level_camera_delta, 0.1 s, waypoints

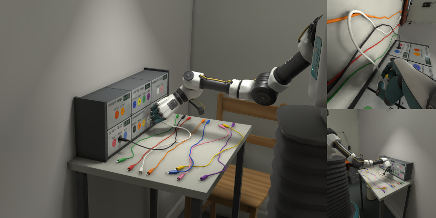R -33 572 1644, -71 59 38, -37 16 -92, 1, tips 17 35 106, 19 57 108, 7 45 64, -10 43 57, -22 42 52. Base. Camera 621, 1 30 95, 100 -2 0

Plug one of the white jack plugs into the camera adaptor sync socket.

R494499501500501499499t501507497i501493496m500500500r500500500l501499500 B500500500
